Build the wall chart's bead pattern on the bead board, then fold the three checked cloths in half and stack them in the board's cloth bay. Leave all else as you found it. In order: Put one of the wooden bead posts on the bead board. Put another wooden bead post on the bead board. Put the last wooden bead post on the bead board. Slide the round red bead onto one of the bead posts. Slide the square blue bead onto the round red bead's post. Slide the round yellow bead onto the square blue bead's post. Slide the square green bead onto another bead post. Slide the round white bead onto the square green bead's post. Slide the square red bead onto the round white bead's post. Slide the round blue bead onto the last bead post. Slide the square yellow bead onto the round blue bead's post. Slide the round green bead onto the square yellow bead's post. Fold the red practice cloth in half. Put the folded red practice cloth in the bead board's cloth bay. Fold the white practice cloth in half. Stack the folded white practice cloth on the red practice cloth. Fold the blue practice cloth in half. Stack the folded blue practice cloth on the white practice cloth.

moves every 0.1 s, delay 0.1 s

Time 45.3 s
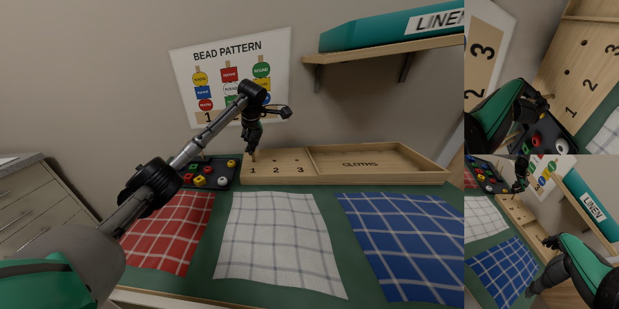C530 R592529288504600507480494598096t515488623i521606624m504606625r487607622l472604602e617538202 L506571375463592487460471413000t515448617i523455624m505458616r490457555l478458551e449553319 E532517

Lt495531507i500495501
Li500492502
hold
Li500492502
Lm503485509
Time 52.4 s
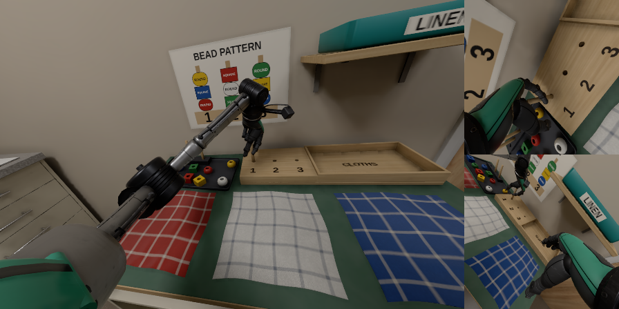C530 R592529288504600507480494598096t515488623i521606624m504606625r487607622l472604602e616538202 L507571375463592487460471413047t511486624i526441623m511407622r490458560l478460554e449553319 E532517

L500497499i495507500
L500494499i496507500
L501489499i496508499
L501485499i497507499m499501500
L501480498i499504499
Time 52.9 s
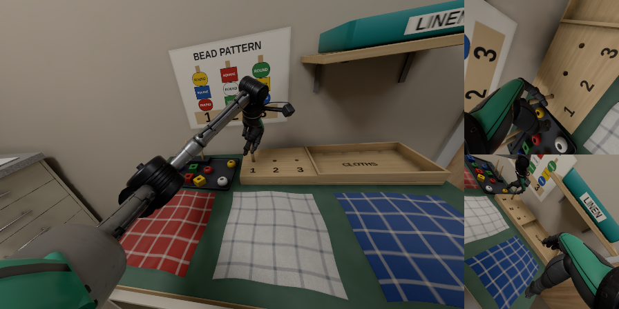C530 R592529288504600507480494598096t515488623i521606624m504606625r487607622l472604602e616538202 L507568374463592487460471413038t511486624i521447624m505418623r490458560l478460554e450552320 E532517

L501477497i501498501
L502476497i502495502m500500501
L501476498
L497480499501500497500
L493484499502501494500i500499500m500501501
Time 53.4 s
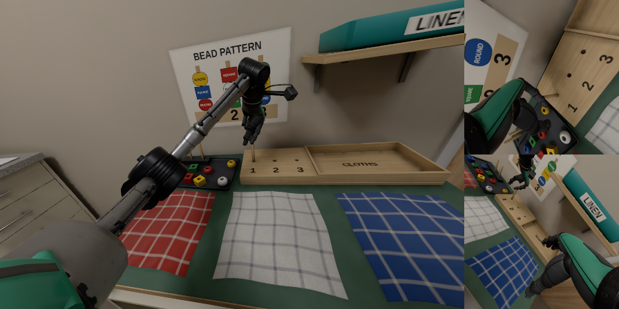C530 R592529288504600507480494598096t515488623i521606624m504606625r487607622l472604602e617538202 L508558373463592487460471413038t511486624i521447625m505419624r490458560l478460554e453546320 E532517

L490489498503501492500
L489492499503501491500
L488493499503501490500
L488493499503501490500
L489492499503501490500
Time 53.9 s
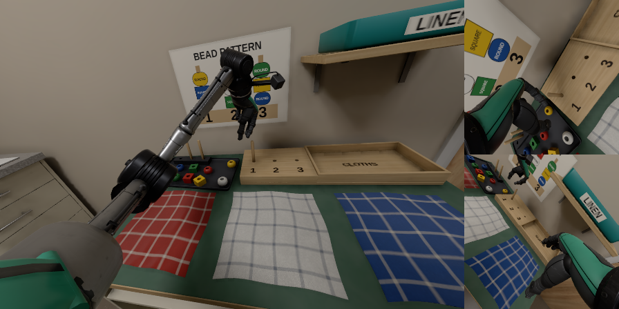C530 R592529288504600507480494598096t515488623i521606624m504606625r487607622l472604602e617538202 L504552373476597492455481413038t511486624i521446625m505420625r490458560l478460554e445548320 E532517

L489493499502501491500
L489493499502501491500
L488493499503501491500
L490494499502501492500
L492495499502501493500
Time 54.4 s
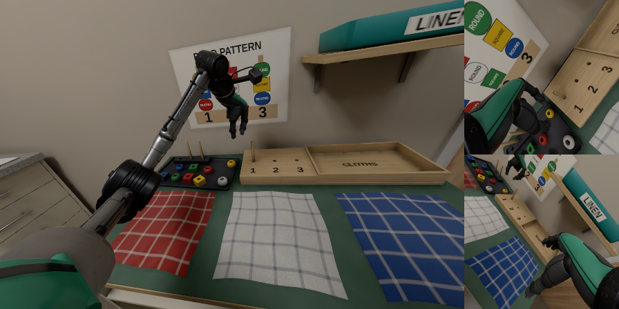C530 R592529288504600507480494598096t515488623i521606624m504606625r487607622l472604602e617538202 L499549373490599497452492413038t511486624i521446625m505420625r490458560l478460554e435552318 E532517

L494496499501500495500
L496497500501500497500
L498498500
hold
hold
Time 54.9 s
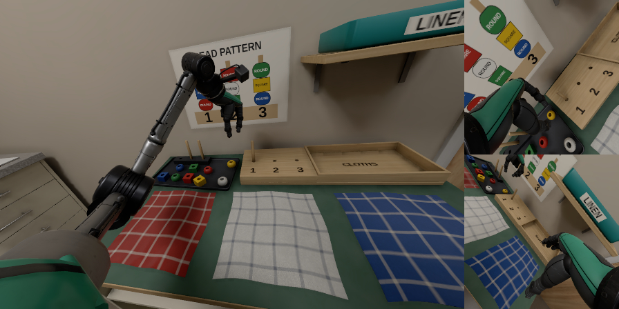C530 R592529288504600507480494598096t515488623i521606624m504606625r487607622l472604602e617538202 L496547373500600500451500413038t511486624i521446625m505420625r490458560l478460554e431554317 E532517

hold
Lt500501500i500498501
Lt501506501i500486503m500510496
Lt502515501i498468503m500526482r500501501l501500501
L500499500500500499500t503521499i497457499m501534463r500502503l501501502
Lt503520498i495462496m502526459r500501505l501501504
L499500499i496478495m501511469l500501504
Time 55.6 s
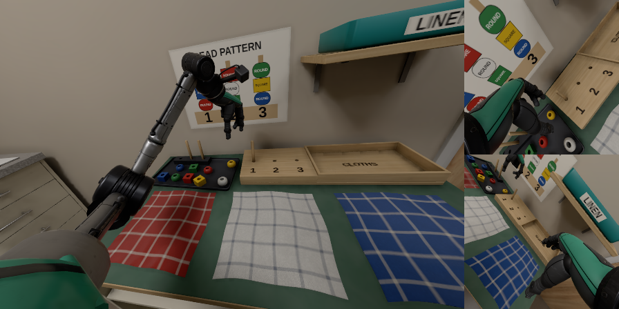C530 R592529288504600507480494598096t515488623i521606624m504606625r487607622l472604602e617538202 L496547373500600500450500413053t513499625i520416629m505446607r490459561l479460555e431554317 E532517

Li497491497m501501486r500500502l500501503
Lm500500494r500500502l500500502
hold
Lt501500500
L499499501t501497501i500510502m500500499
L496500502500499500500t501492501i500515502
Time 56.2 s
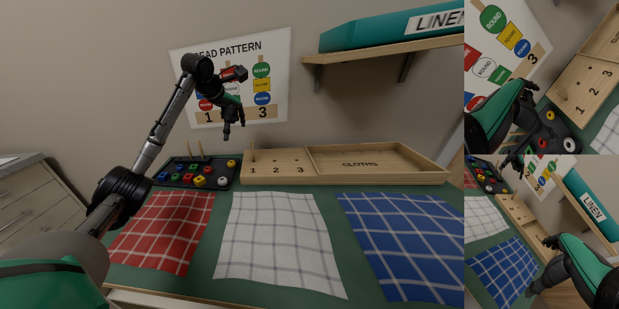C530 R592529288504600507480494598096t515488623i521606624m504606625r487607622l472604602e617538202 L496547372500600500451500413072t515512623i515394623m506456575r490460566l479461560e431554317 E532517

L492500503500498500500t500487501i500517501
L487501505500497500500t500486500i500513500e490497498
L482501508500496500500t500488500i500512500
L476501510500495500500t500487500i500513500
L473502512500494500500t500486500i500512500
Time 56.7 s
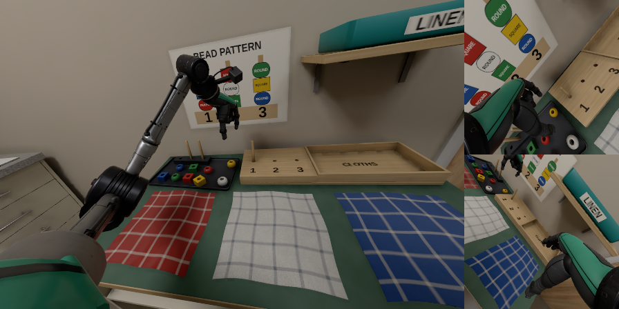C530 R592529288504600507480494598096t515488623i521606624m504606625r487607622l472604602e616538202 L491547375500600500454500411045t515496624i515416625m506456574r490460566l479461560e427553316 E532517

L470502513500493500500t500488500i500511500
L469503513500493500500t500490500i500505500
L469502513500493500500t500491500i500504500
L470502513500493501500t500499500i500504499m500500499r500500499l500500499
L470502513500493501500t500501500i500502500m500500501l501500500
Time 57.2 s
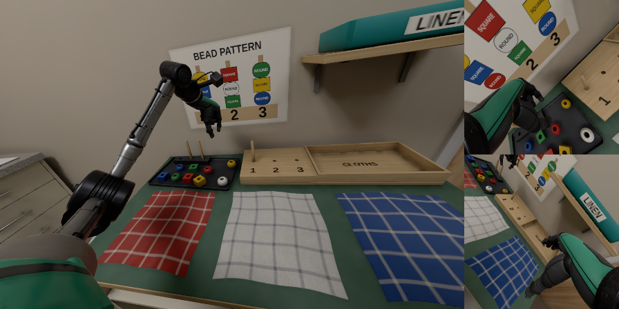C530 R592529288504600507480494598096t515488623i521606624m504606625r487607622l472604602e617538202 L476548381501600500465500407021t515479624i516429625m506456574r490460566l479461560e420553313 E532517

L470502513500493500500t500501500i499500500m500500501
L469502513501493500500t500495499i500503499m500500499l500500499
L469503513500493500500t500497500i499500500m500500499l499500500
L469502514500493500500i500502500l499500500
L470503514500493500500t500496499i500505499m500500499r500500499l500500499
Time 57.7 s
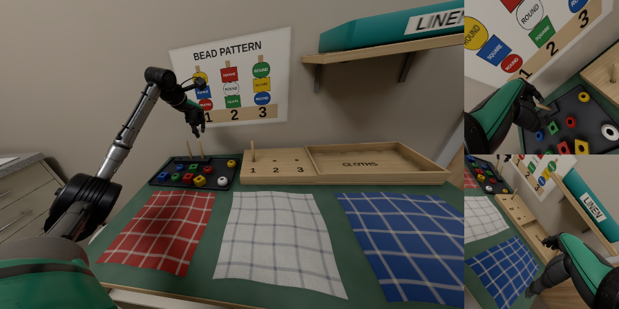C530 R592529288504600507480494598096t515488623i521606624m504606625r487607622l472604602e617538202 L461550388500600500476500403016t515476624i515433625m506457573r490460566l479461559e414552311 E532517

L472505515501493501500t500499500i500501500m500500501r500500501l501500500
L474507517501494501500i500498500
L476509518500495500500
L478510519500496500500
L482510517500497500500
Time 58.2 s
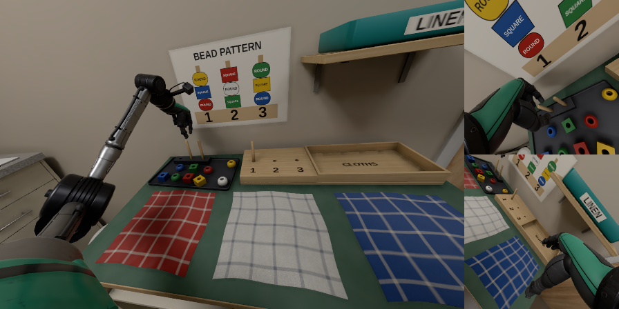C530 R592529288504600507480494598096t515488623i521606624m504606625r487607622l472604602e617538202 L447553396500600500487500401016t515475624i515432625m506457574r490460566l479461559e412551310 E532517

L486508514501497501500
L490506510
L494503506500499500500
L497502503500499500500
L499500501
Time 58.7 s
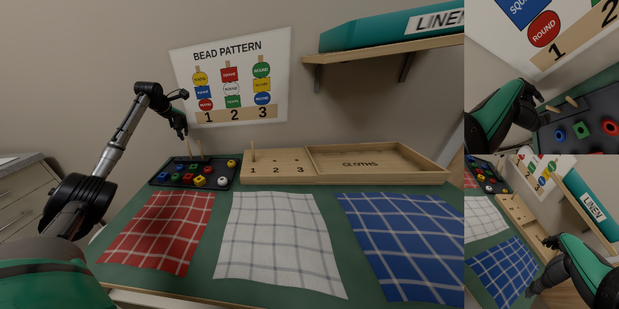C530 R592529288504600507480494598096t515488623i521606624m504606625r487607622l472604602e617538202 L440557402500600500491500400016t515475624i515432625m506457574r490460566l479461559e413551310 E532517

hold
hold
hold
Li500499500
L499502501t500496500i500503500
L499504503
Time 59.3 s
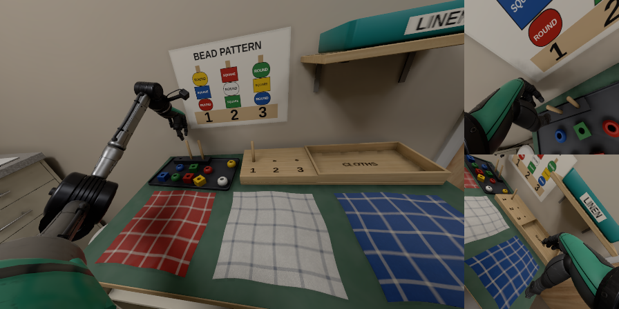C530 R592529288504600507480494598096t515488623i521606624m504606625r487607622l472604602e617538202 L440557403500600500492500400016t515475624i515431625m506457574r490460566l479461559e413551310 E532517

L499507504
L499509505t500499500i500501500
L499512504t500495499i500504499m500500498r500500498l500500499
L500514502t500501500i500499500m499500500r499500500l500500501
L500514500t500497499i500503499m500500499r500500499l500500499
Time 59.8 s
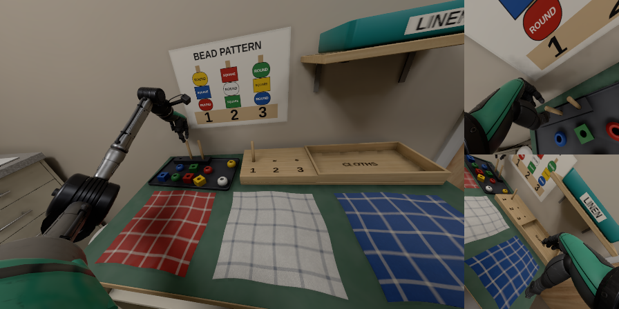C530 R592529288504600507480494598096t515488623i521606624m504606625r487607622l472604602e617538202 L439561405500600500492500400010t515471624i516435625m506457574r490460566l479461559e414552310 E532517

L500513499t499502501i499499501m500500501r500500501l500500501
L500510499t500499500i499500500
L500507500t500495499i500504499m500500499r500499498l500500499
Lt500501500i500501500m500500501r499500500l500500501
Ll500500501
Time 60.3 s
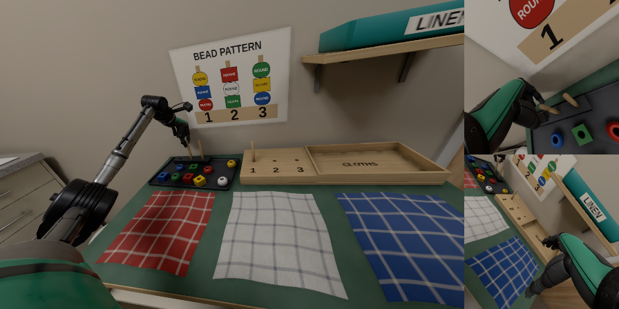C530 R592529288504600507480494598096t515488623i521606624m504606625r487607622l472604602e617538202 L439567405500600500492500400006t515468623i515437624m506457573r490460565l479461559e412554309 E532517

Li500498501r500500501l500500501
hold
Lt500498500i500502500
Lt500495500i500504500
Li500504500
Lt500496500i500504500
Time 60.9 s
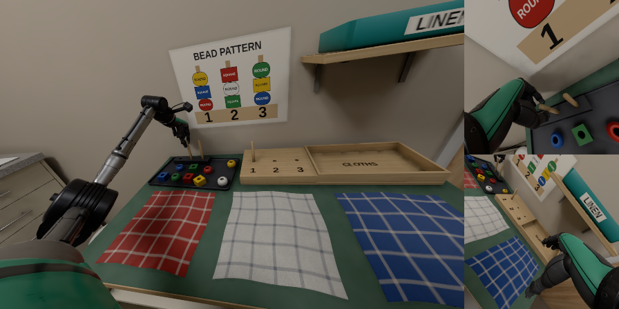C530 R592529288504600507480494598096t515488623i521606624m504606625r487607622l472604602e617538202 L439567405500600500492500400006t515468624i515438625m506457574r490460566l478461560e412554309 E532517

Lt500497500i500505500
Lt500497500
Lt500501500i500502500
Lt501496499i501504499m500500499r500500499l501500499
Lt501492497i502508497m500500497r500500497l501500497
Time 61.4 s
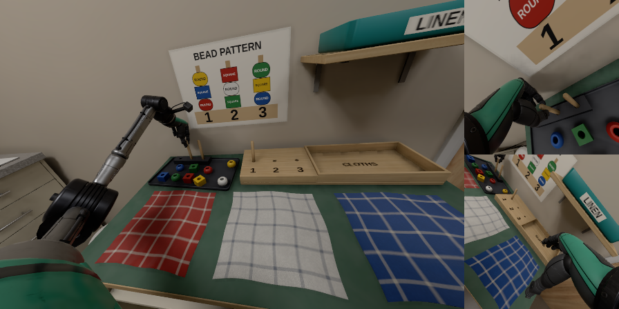C530 R592529288504600507480494598096t515488623i521606624m504606625r487607622l472604602e617538202 L439567405500600500492500400002t515466624i516441626m506457574r490460566l478461560e412554309 E532517

Lt501491497i501507497
Lt501491497i501508497m500500497r500500497l501500497
Lm500500497r500500497l501500497
Lt500492498m500500497
Lm500500497r500500497l500500498
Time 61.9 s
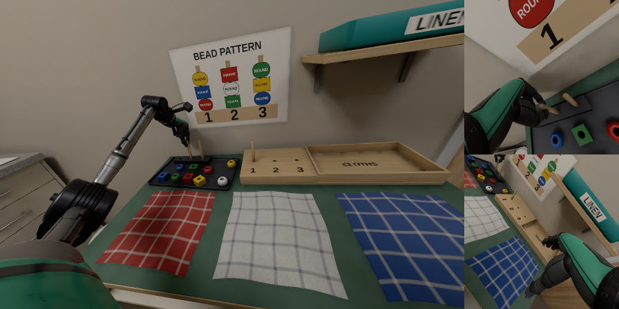C530 R592529288504600507480494598096t515488623i521606624m504606625r487607622l472604602e617538202 L439567405500600500492500400000t515465624i516442625m506456570r490460561l479461555e412555309 E532517

Lm500500497r500500497l500500498
hold
Lt501492498m500500497r500499498l500499498
hold
Lm500500497r499499498
hold
Lm500499498r499499499l500499499
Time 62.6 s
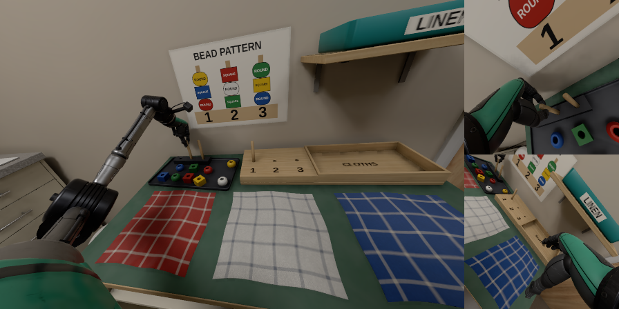C530 R592529288504600507480494598096t515488623i521606624m504606625r487607622l472604602e617538202 L439567405500600500492500400000t515465624i516442625m507456565r490459557l479460552e412555309 E532517

hold
L500498500
L500497500r500498499
L500495499
L500493499
L500490500
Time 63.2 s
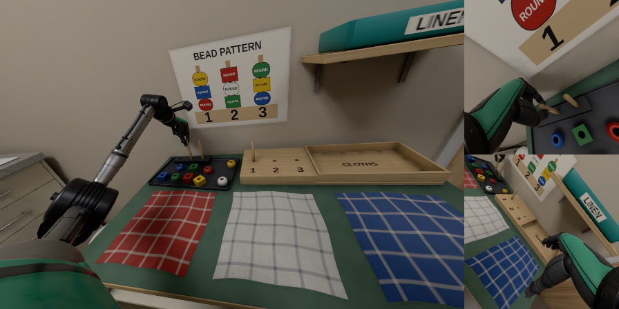C530 R592529288504600507480494598096t515488623i521606624m504606625r487607622l472604602e617538202 L439566405500600500492500400001t515464624i516442625m507455563r490457556l478459551e412554309 E532517

L500489500
L500488500
L500488500
L500487500
L500488499
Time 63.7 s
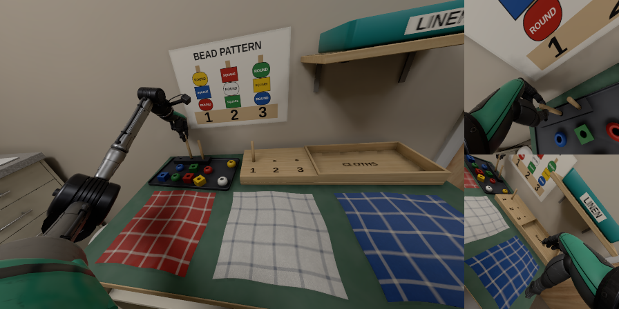C530 R592529288504600507480494598096t515488623i521606624m504606625r487607622l472604602e617538202 L439560405500600500492500400001t515464624i516442625m507455563r490457556l478459551e414552310 E532517

L500489499
L500492500
L500493500
L500496500
hold
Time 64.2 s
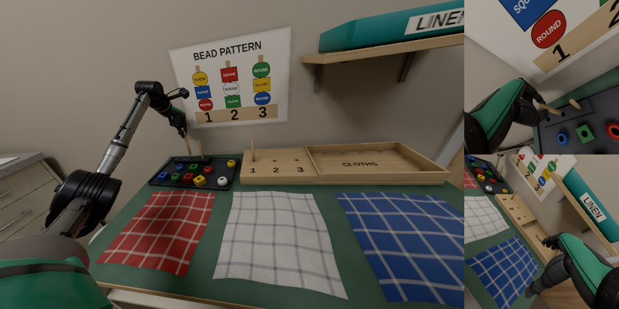C530 R592529288504600507480494598096t515488623i521606624m504606625r487607622l472604602e617538202 L439556405500600500492500400001t515464624i516442625m507455563r490457556l478459551e415550312 E532517

L500499500
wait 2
L501499495500501500500e494498497
L502499490500503500500t502492498
L504498484500504500500
L506499480500505500500
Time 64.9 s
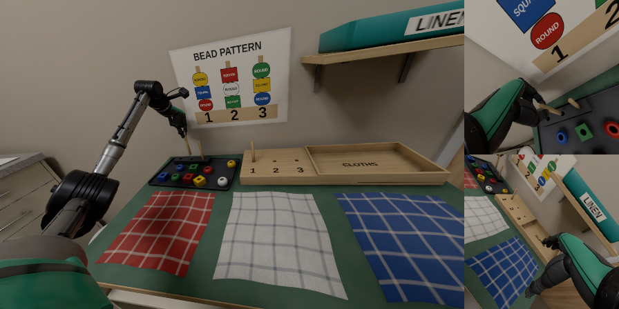C530 R592529288504600507480494598096t515488623i521606624m504606625r487607622l472604602e616538202 L440556404500600500491500400001t515464624i516442625m507455563r490457556l478459551e413550311 E532517

L509498474500507499500
L511497469499509499500
L514497468499510500500
L517497470499510500500
L522498474500510499500
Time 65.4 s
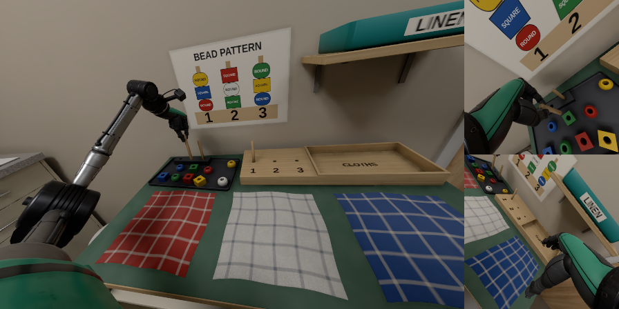C530 R592529288504600507480494598096t515488623i521606624m504606625r487607622l472604602e617538202 L445555390500600500477500403001t516464624i516442625m507455563r490457556l478459551e404551305 E532517

L526498478500511499500
L530499483499512499500
L533499486499513500500
L536499489499512500500
L537499489500512500500
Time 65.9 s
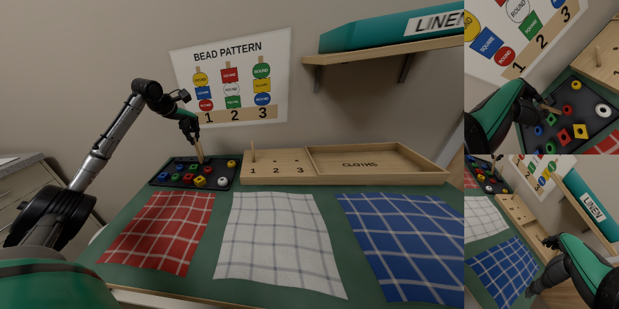C530 R592529288504600507480494598096t515488623i521606624m504606625r487607622l472604602e617538202 L457554381500600500461500408001t516464624i516442625m507455563r490457556l478459551e404553304 E532517

L537499490500512499500
L536500490500512499500
L536500490500512500500
L537499490500512500500
L537499490500512500500
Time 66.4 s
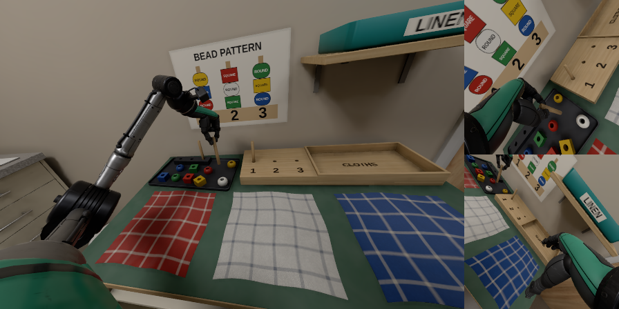C530 R592529288504600507480494598096t515488623i521606624m504606625r487607622l472604602e617538202 L476554375500600500442500418001t516464624i516442625m507455563r490457556l478459551e414556310 E532517

L537499490500512499500
L536500490500512499500
L537500490500512500500
L537499491500512500500
L537500492500512500500
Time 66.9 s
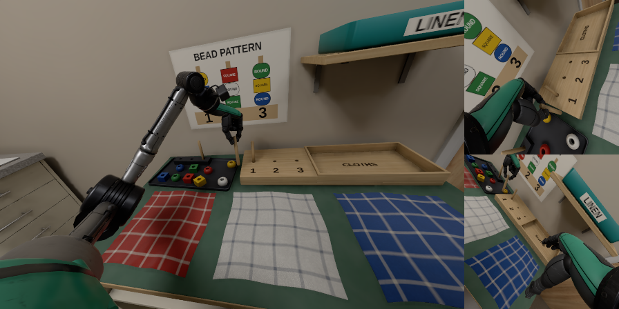C530 R592529288504600507480494598096t515488623i521606624m504606625r487607622l472604602e617538202 L496554370500600500425500434001t516464624i516442625m507455563r490457556l478459551e426558315 E532517

L537500493500511499500
L537499494500510499500
L537499496500509500500
L537500497500509500500
L538500498500508499500
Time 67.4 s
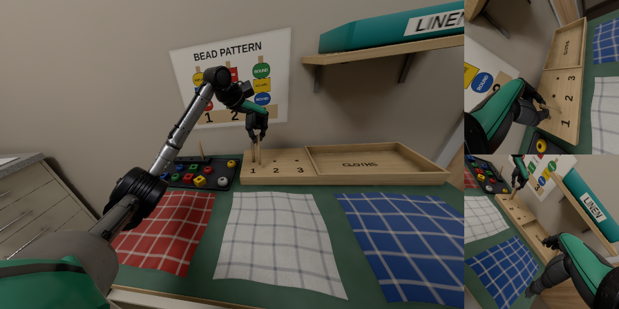C530 R592529288504600507480494598096t515488623i521606624m504606625r487607622l472604602e617538202 L515554367500600499414499450001t516464624i516442625m507455563r490457556l478459551e440557318 E532517

L538500499501508499500
L538499499501508500500
L537500499500508500500
L536500503500507499500
L533501507501506499500
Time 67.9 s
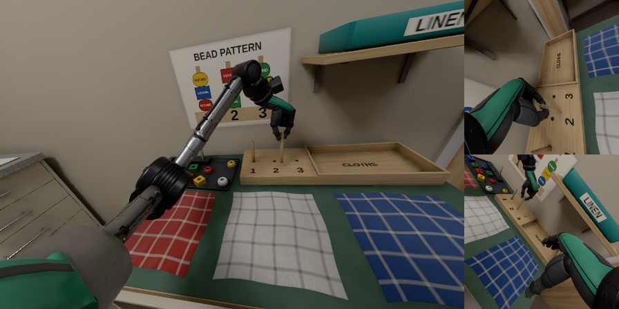C530 R592529288505600507480494598096t515488623i521606624m504606625r487607622l472604602e617538202 L533554366499600499408499461001t516464624i516442625m507455563r490457556l478459551e456553319 E532517

L527500511501504500500t500491497
L521500512501503500500
L515500510
L510500507501501499500
L504500504
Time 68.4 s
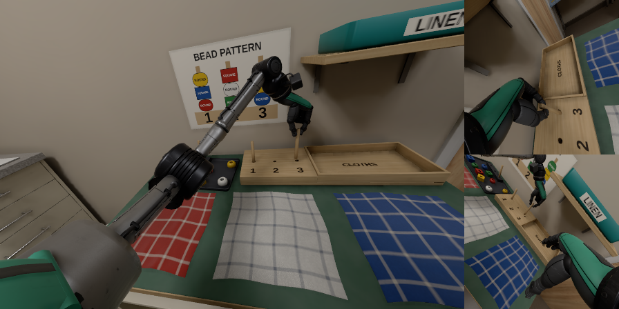C530 R592529288504600507480494598096t515488623i521606624m504606625r487607622l472604602e616538202 L548555371499600499405499470001t515464624i516442625m507455563r490457556l478459551e469545318 E532517

L501500502
hold
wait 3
L499499500
hold
hold
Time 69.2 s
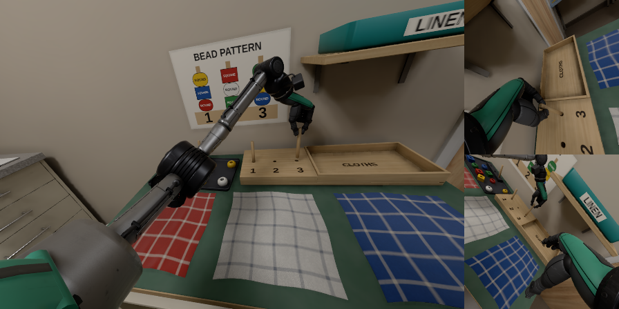C530 R592529288504600507480494598096t515488623i521606624m504606625r487607622l472604602e617538202 L549555372500600500405500470001t515464624i516442625m507455563r490457556l478459551e470544317 E532517

L500499500
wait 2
L500500500
L500501500
L500502501
L500503501
L500504501
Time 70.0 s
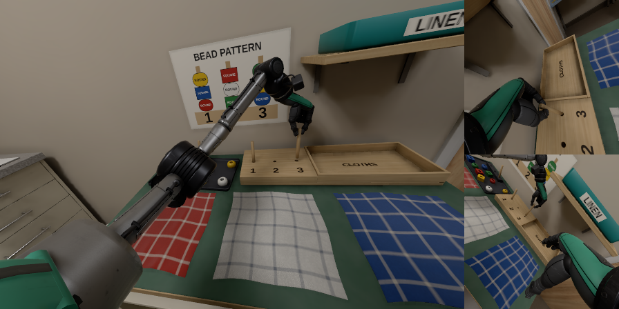C530 R592529288504600507480494598096t515488623i521606624m504606625r487607622l472604602e617538202 L549556373500600500405500470001t515464624i516442625m507455563r490457556l478459551e471544317 E532517

L500505501
L500505501
L500505500
L500505500
L500504500
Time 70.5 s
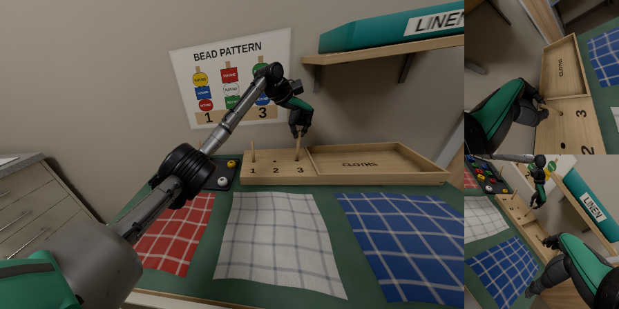C530 R592529288504600507480494598096t515488623i521606624m504606625r487607622l472604602e617538202 L549558373500600500405500470001t515464624i516442625m507455563r490457556l478459551e470546317 E532517

L500502500
L500501499
hold
L499501500
hold
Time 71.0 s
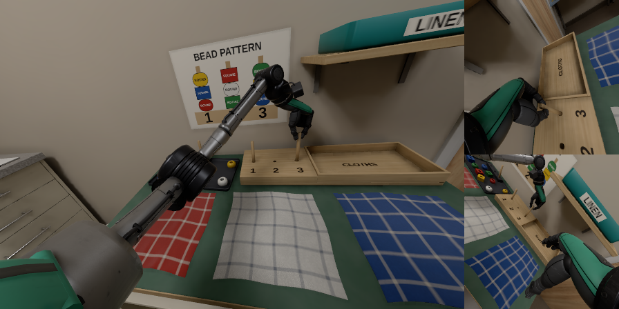C530 R592529288504600507480494598096t515488623i521606624m504606625r487607622l472604602e617538202 L549559373500600500405500470001t515464624i516442625m507455563r490457556l478459551e470547317 E532517

hold
L500500500
L500501500
L500503499
L500504499
L500505500
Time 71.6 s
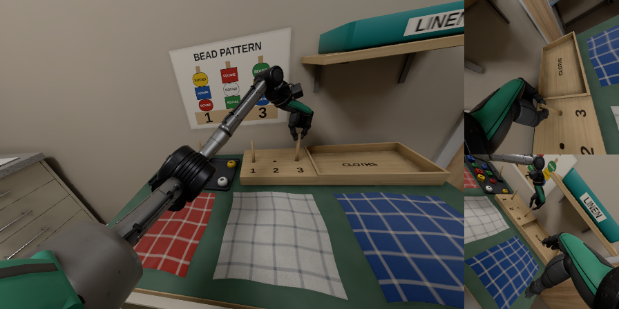C530 R592529288504600507480494598096t515488623i521606624m504606625r487607622l472604602e617538202 L549560373500600500405500470001t515464624i516442625m507455563r490457556l478459551e470547317 E532517

L500506500
L500507500
L499507500
L499506500
L500505499
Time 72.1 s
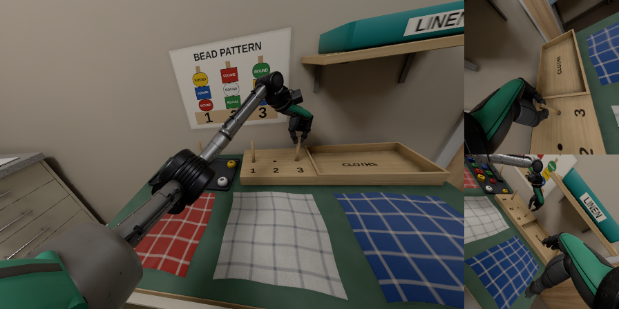C530 R592529288504600507480494598096t515488623i521606624m504606625r487607622l472604602e617538202 L549563373500600500405500470001t515464624i516442625m507455563r490457556l478459551e469549317 E532517

L500503499
L500502500
hold
Lt502492497i501508498
hold
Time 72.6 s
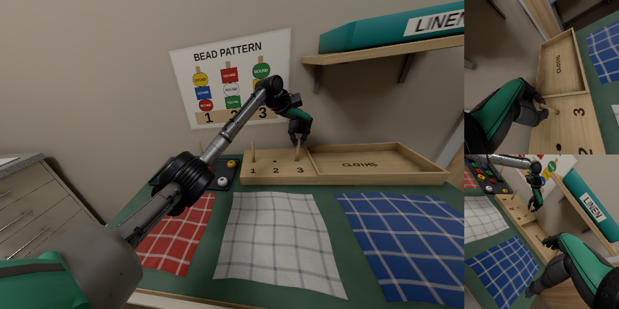C530 R592529288504600507480494598096t515488623i521606624m504606625r487607622l472604602e617538202 L549565373500600500405500470000t515464624i516442625m507455563r490457556l478459551e469550317 E532517

hold
L500502500
hold
L500503500
L500504500
hold
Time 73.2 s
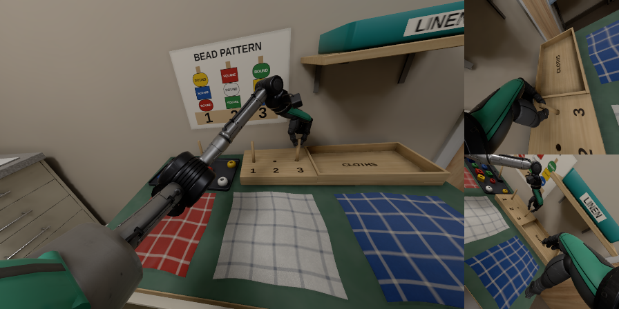C530 R592529288504600507480494598096t515488623i521606624m504606625r487607622l472604602e617538202 L549565373500600500405500470000t516464623i516442626m507455563r490457556l478459551e469551317 E532517

L500501499
hold
hold
L501498498
L501497498
L501495498
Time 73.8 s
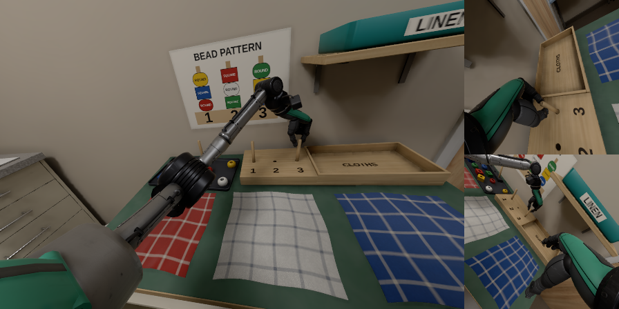C530 R592529288504600507480494598096t515488623i521606624m504606625r487607622l472604602e617538202 L549566374500600500405500470000t516462623i516444625m507455563r490457556l478459551e469551317 E532517

L501493498e499494502
L501492498
L501493498
hold
hold
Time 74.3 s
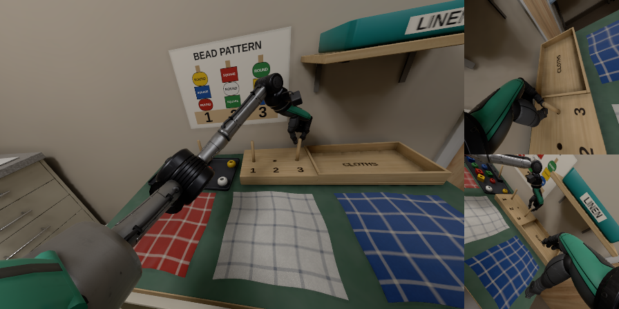C530 R592529288504600507480494598096t515488623i521606624m504606625r487607622l472604602e617538202 L549564374500600500405500470000t515461622i516445625m507455563r490457556l478459551e468549317 E532517

Lt503496499
hold
Lt502497500i501504499
Lt500499500i500501500
Lt500501500i500499500
Li500499500
Lt501502500i500498500
Lt501502500i500498500
L500499499t501506500i499493500m500500502r500501501l500501501
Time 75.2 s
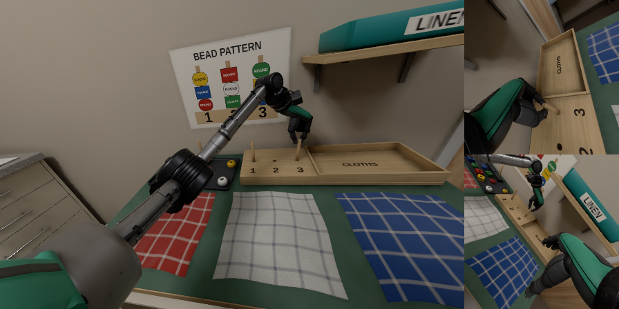C530 R592529288504600507480494598096t515488623i521606624m504606625r487607622l472604602e617538202 L549564373500600500405500470000t514463623i516442625m507455563r490457556l478459551e468549317 E532517

Lt502513500i499488499m500501505r500501502l501502503
Lt501513501i499490500m500501504r500502506l501502505
Lt500507501m500501507r500501504l500501503
Lr500503504l500500502
Lm500500505r500501505l500500502
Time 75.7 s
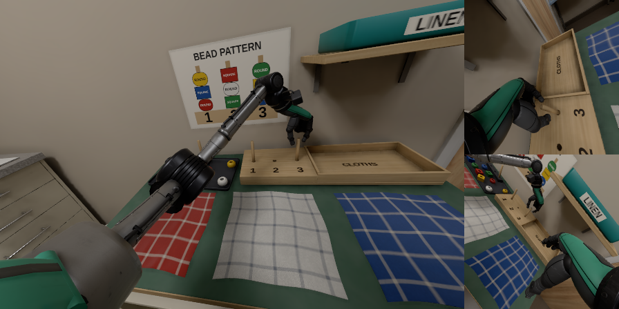C530 R592529288504600507480494598096t515488623i521606624m504606625r487607622l472604602e617538202 L549564373500600500405500470017t515476624i515431625m507457570r490459561l478461555e468549317 E532517

hold
Lm499500502
Ll501500502
Lr500500501
hold
Ll500500501
hold
L500499500t500498500i500502500
L500495500t500497500i500503500r500500499
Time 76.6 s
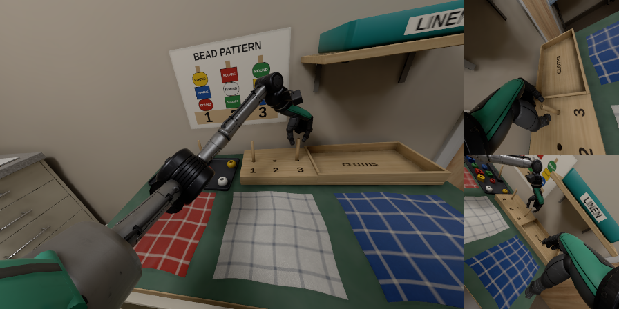C530 R592529288504600507480494598096t515488623i521606624m504606625r487607622l472604602e617538202 L549564373500600500405500470017t515476624i515431625m506457574r490460566l479461559e468549317 E532517

L500489500t501493499i501507499m500500498r500500497l500500498
L499482499t500499500i500501500m500500501r500499500l501500500
L496478499t500496499i500505499m500499500r500500499
L486480501500498500500t500502501i499498501m500499502r500500502l500500501
L475485503500496500500r500500501l500500501
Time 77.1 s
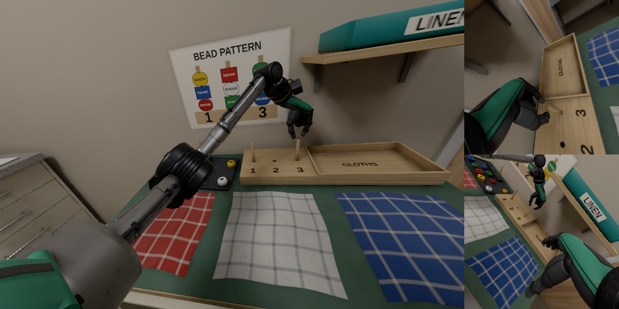C530 R592529288504600507480494598096t515488623i521606624m504606625r487607622l472604602e616538202 L548557373500600500405500470010t515471624i516435625m506457573r490460565l479461559e469545318 E532517

L465492503499494500500t500503501m500500501
L460496503499493500500
L457498504500492500500
L458498504500492500500
L459498505499490500500
